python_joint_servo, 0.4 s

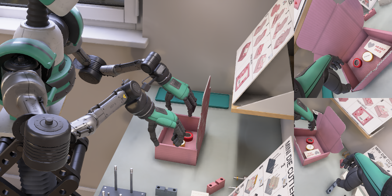R joints 90 71 -96 138 44 -61 64, 422 -149 974, 9 3 -100, 96 26 9, 40, tips 14 19 124, 21 74 125, 4 75 125, -13 75 122, -27 77 109. L joints 22 30 -28 120 14 -84 11, 484 161 899, 10 25 -96, -93 37 0, 63, tips 15 -10 125, 21 -91 126, 4 -84 125, -12 -85 122, -27 -83 109. Torso joints 287. Base. Camera 369 -1211 1704, 0 88 -48, 100 2 2
right.servo_j([1.570, 1.233, -1.668, 2.406, 0.771, -1.071, 1.121])
right.gripper.move(0.040)
right.move_thumb(0.014, 0.019, 0.124)
right.move_index(0.021, 0.074, 0.125)
right.move_middle(0.004, 0.075, 0.125)
right.move_ring(-0.013, 0.075, 0.122)
right.move_little(-0.027, 0.077, 0.109)
left.servo_j([0.381, 0.530, -0.493, 2.093, 0.253, -1.467, 0.186])
left.gripper.move(0.063)
left.move_thumb(0.015, -0.010, 0.125)
left.move_index(0.021, -0.091, 0.126)
left.move_middle(0.004, -0.084, 0.125)
left.move_ring(-0.012, -0.085, 0.122)
left.move_little(-0.027, -0.083, 0.109)
torso.move(0.287)
base.move(0.000, 0.000, 0.000)

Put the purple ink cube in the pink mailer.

right.move_thumb(0.015, 0.019, 0.124)
right.move_index(0.022, 0.074, 0.125)
left.servo_j([0.243, 0.762, -0.230, 2.046, 0.540, -1.269, 0.000])
left.gripper.move(0.054)
left.move_thumb(0.015, -0.012, 0.125)
left.move_index(0.021, -0.083, 0.126)
left.move_middle(0.004, -0.080, 0.125)
left.move_ring(-0.012, -0.081, 0.122)
